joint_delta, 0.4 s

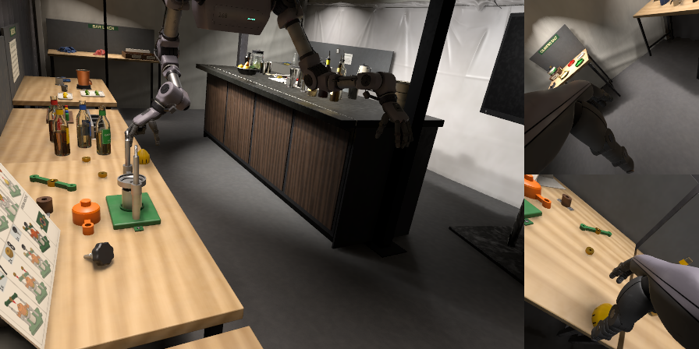R joints -46 -2 108 -42 -67 108, 103 -367 95, 1 0 -100, 0 -100 0, 91, tips 15 -6 124, 25 100 125, 5 100 125, -11 40 66, -27 37 60. L joints 21 21 79 23 -64 -4, 593 424 232, 0 0 -100, -100 0 0, 96, tips 15 12 123, 26 -105 124, 5 -106 125, -16 -106 122, -40 -102 103. Torso joints 664. Base. Camera 1578 -641 548, -82 46 -35, 45 89 11

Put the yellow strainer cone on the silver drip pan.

R463506469488549549501t500500500i500500500m500500500r500500499l500501500 L500500500499500500500 B500500500
